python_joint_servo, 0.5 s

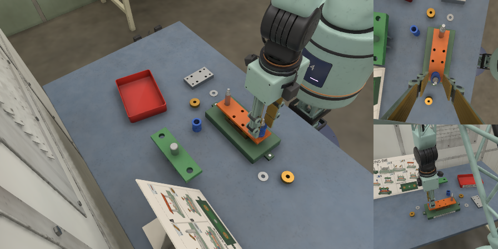R joints -12 33 142 -2 5 -76, 500 95 113, 0 0 -100, -100 1 0, 49. Torso joints 220. Base. Camera 929 376 790, -31 -50 -81, -81 59 -6
arm.servo_j([-0.202, 0.582, 2.473, -0.029, 0.089, -1.331])
arm.gripper.move(0.049)
torso.move(0.220)
base.move(0.000, 0.000, 0.000)

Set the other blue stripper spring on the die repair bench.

arm.servo_j([-0.200, 0.602, 2.478, 0.013, 0.060, -1.374])
